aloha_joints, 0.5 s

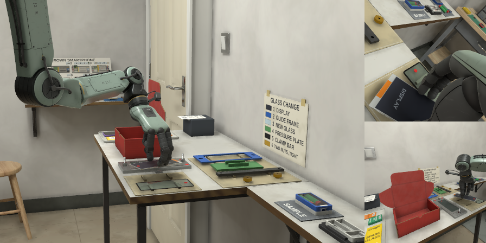R joints -36 0 95 -37 -104 100, 446 109 907, 0 0 -100, 33 -95 0, 48, tips 19 22 149, 31 88 150, 8 91 150, -13 51 68. Torso joints 837. Camera 92 -1307 1288, 29 94 -18, 96 -29 1
[-0.621, -0.006, 1.665, -0.640, -1.816, 1.750, 0.42, 0.019, 0.022, 0.149, 0.031, 0.088, 0.150, 0.008, 0.091, 0.150, -0.013, 0.051, 0.068, 0.837]

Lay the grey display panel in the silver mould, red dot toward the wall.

[-0.636, -0.127, 1.829, -0.627, -1.549, 1.319, 0.29, 0.021, 0.033, 0.147, 0.030, 0.083, 0.149, 0.008, 0.085, 0.148, -0.013, 0.050, 0.068, 0.837]
